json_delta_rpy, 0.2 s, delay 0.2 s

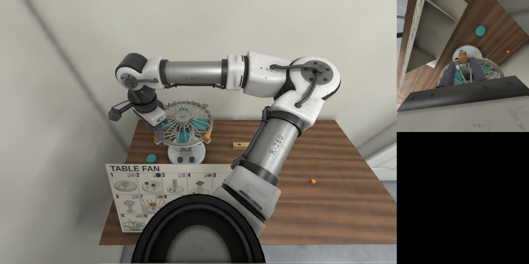R 576 144 282, 0 -1 -100, 69 73 -1, 36. Base. Head 0 52. Camera 246 0 702, 62 0 -78, 0 -100 0

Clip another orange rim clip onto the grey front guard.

{"arm": {"position": {"x": -4.6, "y": -45.6, "z": 1.7}, "rotation": {"roll": 0.1, "pitch": 0.0, "yaw": -2.1}}}
